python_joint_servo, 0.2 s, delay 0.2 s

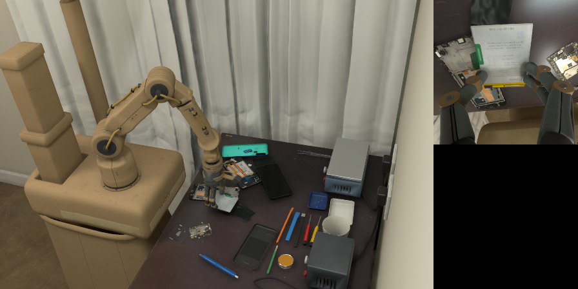R joints -21 40 118 -7 25 111, 320 98 788, 1 -1 -100, -9 -100 1, 46, tips 0 -31 122, 10 30 123, -10 29 123. Torso joints 404. Camera 775 -833 1788, -34 72 -61, 93 36 -9
arm.servo_j([-0.364, 0.699, 2.059, -0.130, 0.440, 1.930])
arm.gripper.move(0.046)
arm.move_thumb(0.000, -0.031, 0.122)
arm.move_index(0.010, 0.030, 0.123)
arm.move_middle(-0.010, 0.029, 0.123)
torso.move(0.404)

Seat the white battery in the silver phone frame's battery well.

arm.servo_j([-0.580, 0.706, 2.097, -0.080, 0.388, 1.906])
arm.gripper.move(0.031)
arm.move_thumb(0.000, -0.015, 0.119)
arm.move_index(0.010, 0.018, 0.121)
arm.move_middle(-0.010, 0.019, 0.121)
